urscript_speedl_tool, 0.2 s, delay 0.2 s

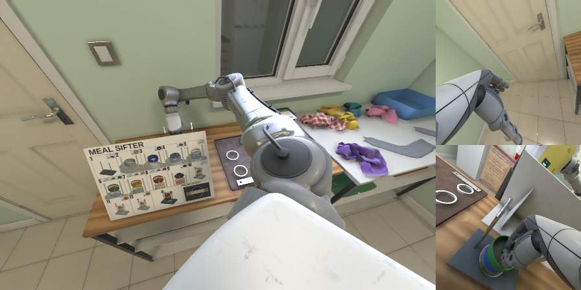R -191 525 552, 0 100 0, 25 0 -97, 6, tips 16 35 134, 17 66 136, 7 49 68, -11 47 60. L -620 254 -161, 0 100 0, 78 0 -62, 104, tips 9 10 133, 25 -112 135, 6 -113 135, -11 -113 131. Base. Head -51 45. Camera 626, 0 71 70, 100 0 0

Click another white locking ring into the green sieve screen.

speedl(in_tool([-0.001, 0.002, -0.197, 0.00, 0.00, 0.00]), a=5) # right
rq_move(221) # right
set_thumb([-0.009, -0.037, 0.000]) # right
set_index([-0.004, 0.033, 0.000]) # right
set_middle([0.000, -0.009, 0.007]) # right
set_ring([0.000, -0.003, 0.017]) # right
speedl(in_tool([0.000, 0.000, 0.000, 0.00, 0.00, 0.00]), a=5) # left
rq_move(0) # left
set_thumb([0.000, 0.000, 0.000]) # left
set_index([0.000, 0.000, 0.000]) # left
set_middle([0.000, 0.000, 0.000]) # left
set_ring([0.000, 0.000, 0.000]) # left
set_base([0.000, 0.000, 0.00])
set_head([0.00, 0.00])
